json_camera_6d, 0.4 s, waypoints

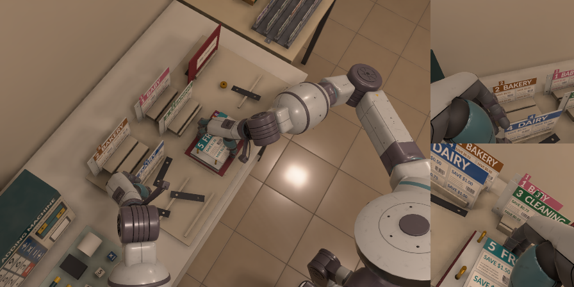R 6 0 1490, -11 40 91, -83 -54 13, 106, tips 21 -5 153, 30 121 154, 6 122 155. L -208 119 1230, 23 6 97, 85 47 -23, 16, tips 21 -40 153, 30 -76 154, 6 -76 154. Base. Camera 1386, 9 -41 -91
{"right": {"position": [0.006, 0.000, 1.490], "rotation": [-0.542, 0.742, -0.395, -0.833, -0.537, 0.135], "gripper": 0.106, "thumb": [0.021, -0.005, 0.153], "index": [0.030, 0.121, 0.154], "middle": [0.006, 0.122, 0.155]}, "left": {"position": [-0.208, 0.119, 1.230], "rotation": [0.471, -0.880, -0.056, 0.851, 0.470, -0.232], "gripper": 0.016, "thumb": [0.021, -0.040, 0.153], "index": [0.030, -0.076, 0.154], "middle": [0.006, -0.076, 0.154]}, "base": [0.000, 0.000, 0.000]}

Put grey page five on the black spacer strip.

{"right": {"position": [0.006, -0.001, 1.489], "rotation": [-0.542, 0.741, -0.396, -0.833, -0.537, 0.135], "gripper": 0.110, "thumb": [0.021, -0.007, 0.154], "index": [0.030, 0.123, 0.155], "middle": [0.006, 0.124, 0.155]}, "left": {"position": [-0.237, 0.091, 1.280], "rotation": [0.471, -0.881, -0.055, 0.852, 0.470, -0.233], "gripper": 0.016, "thumb": [0.021, -0.039, 0.153], "index": [0.030, -0.076, 0.154], "middle": [0.006, -0.076, 0.154]}, "base": [0.000, 0.000, 0.000]}
